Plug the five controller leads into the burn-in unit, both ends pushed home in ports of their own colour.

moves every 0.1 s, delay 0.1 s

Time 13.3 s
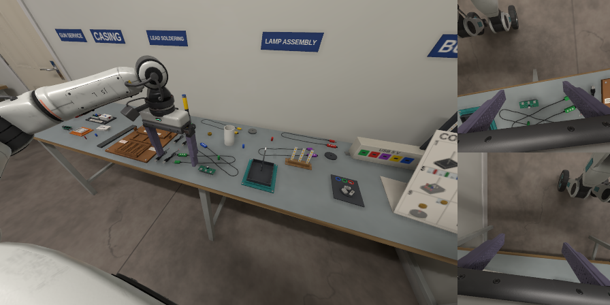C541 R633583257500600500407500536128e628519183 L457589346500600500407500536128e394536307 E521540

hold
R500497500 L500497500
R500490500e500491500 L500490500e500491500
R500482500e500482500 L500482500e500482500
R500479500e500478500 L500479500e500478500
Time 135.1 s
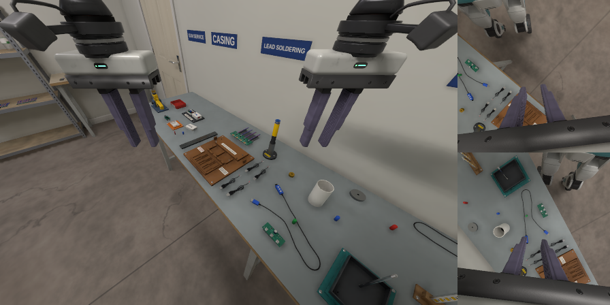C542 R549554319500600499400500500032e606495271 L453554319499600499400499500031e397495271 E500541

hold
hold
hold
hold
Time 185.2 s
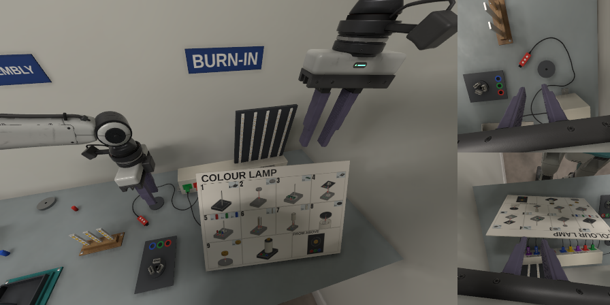C542 R548554319499600499400499499032e606496272 L434614320499600501497499600035e381523272 E500541

L472517483499543500500
L477517486500535500500e484516480
L484513490500525501500e488514485
L491508495500514501500
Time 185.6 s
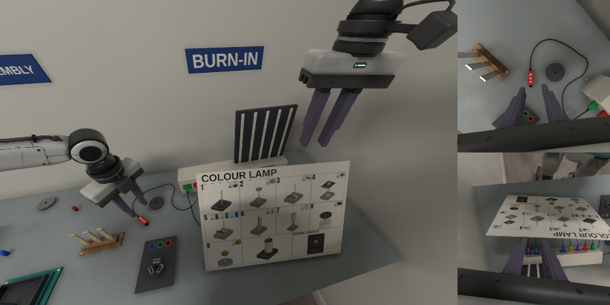C542 R548554319499600499400499499032e606496272 L425620314500600500545500589035e375527264 E500541

L497503498
L500501499500501500500
L500500500
hold
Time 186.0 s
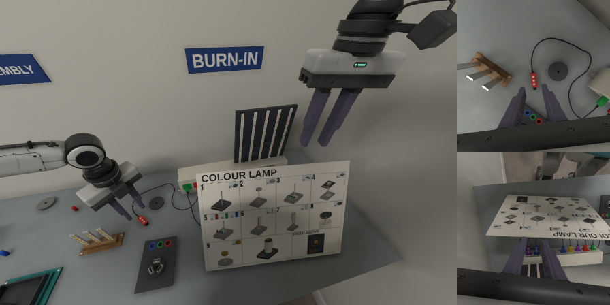C542 R548554319499600499400499499032e606496272 L423621313500600501553500585035e373529262 E500541

L500503500500500500494
L500509501
L499519501
L499529501499501499500
L499533501
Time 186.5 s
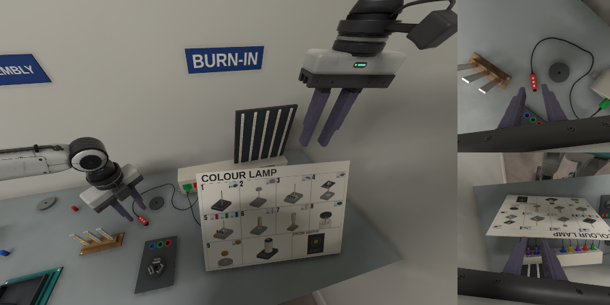C542 R548554319499600499400499499032e606496272 L423625313499600500553500585030e374531264 E500541

L499531501
L500524500
L500515500e500511502
L500507500
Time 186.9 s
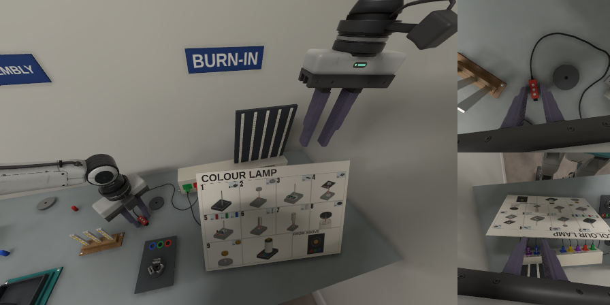C542 R548554319499600499400499499032e606496272 L423639314500600499554500584029e376536267 E500541

hold
hold
L499502500500500500470
hold
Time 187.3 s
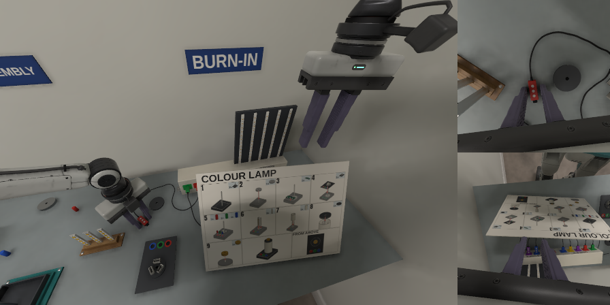C542 R548554319499600499400499499032e606496272 L423640314500600500554500584029e375538267 E500541

hold
hold
hold
hold
hold
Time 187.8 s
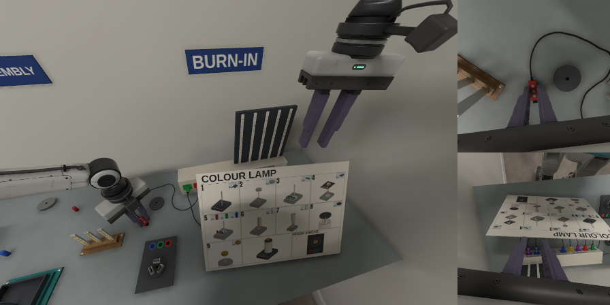C542 R548554319499600499400499499032e606496272 L423640314500600500554500584015e375538267 E500541

hold
L499497500500499500500
L499491501500497500500
L500479504500490500500
L499469506500480500500
L498460510500469500500
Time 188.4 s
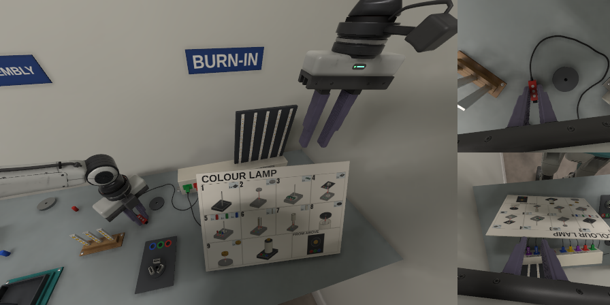C542 R548554319499600499400499499032e606496272 L423636314500600500547500588015e375537266 E500541

L498456512500461500500
L498457513499455500500e502486501
L497461513499453500500e504483503
L497465513500452500500
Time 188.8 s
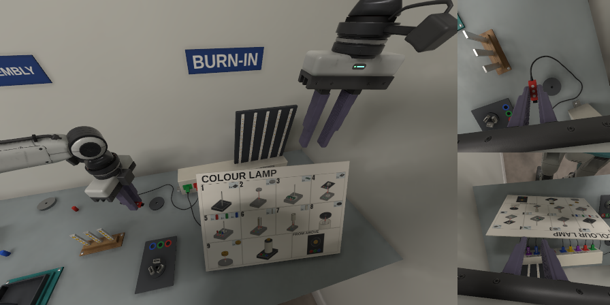C542 R548554319499600499400499499032e606496272 L422618319500600500493500600015e374532264 E500541

L498468512500452500500
L498470512499452500500
L498470512499453501500
L498472511500456501500e506487505
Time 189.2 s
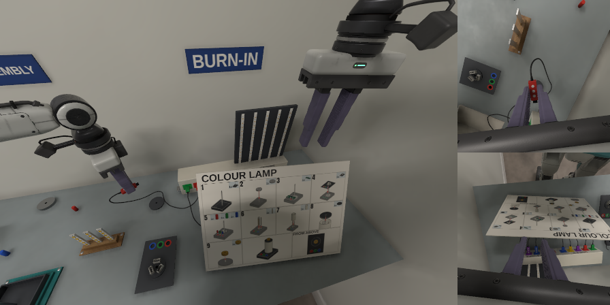C542 R548554319499600499400499499032e606496272 L420601325500600500422500563015e376525266 E500541

L498476510500461500500e505487503
L498482507500471500500e504490502
L499489504500482500500
L500495502500491500500
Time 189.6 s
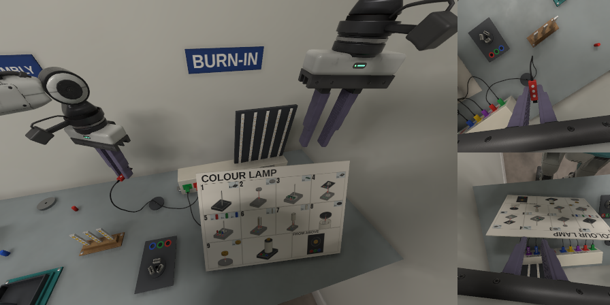C542 R548554319500600499400499499032e606496272 L420591329500600500401500517015e378521267 E500541

L500498501
hold
hold
B499500499
B497500489
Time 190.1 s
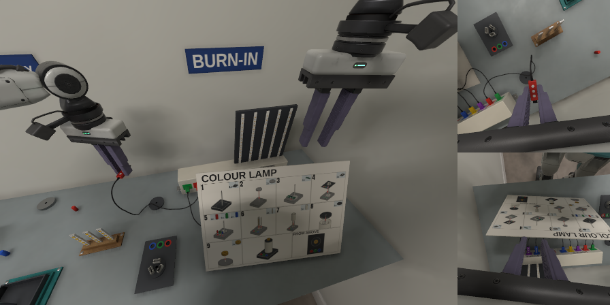C542 R548554319499600499400499499032e606496272 L420591329500600500401500512015e378520267 E500541

B493500472
R501500499500501500500 L501500500 B488500456
R502500499 L502499500 B485501446
B485501443
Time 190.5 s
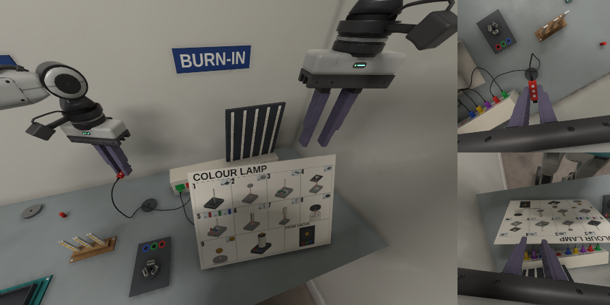C542 R548554319500600499400500500032e606496272 L420591329500600500401500512015e378520267 E500541

L500500500 B487501449
B491500464
B496500483
R498500501 L498501500
